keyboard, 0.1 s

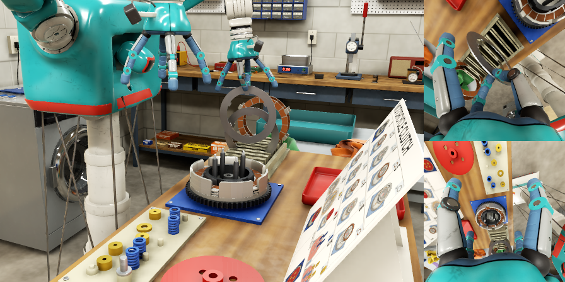R -78 92 719, -1 100 0, -24 -1 97, 126, tips 0 -73 123, 72 0 123, 0 72 123, -72 0 123. L 96 161 1099, 12 99 -5, -36 -1 -93, 0, tips 0 4 121, 80 0 119, 0 -5 122, -82 0 119. Base. Camera 1242, 0 28 96, 100 -2 0

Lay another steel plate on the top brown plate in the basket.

L> d1 r24
